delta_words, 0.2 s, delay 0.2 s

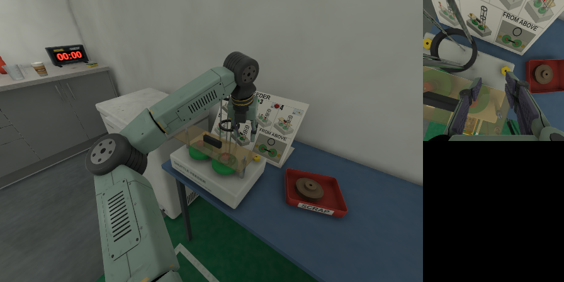R 120 342 509, 19 95 24, 93 -10 -34, 48. Base. Camera 515, 0 59 80, 100 0 0

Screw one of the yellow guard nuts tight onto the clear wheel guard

R right 53 down 55 away 4 tipnear 15 ccw 30 tipleft 5 open 1 B500500500
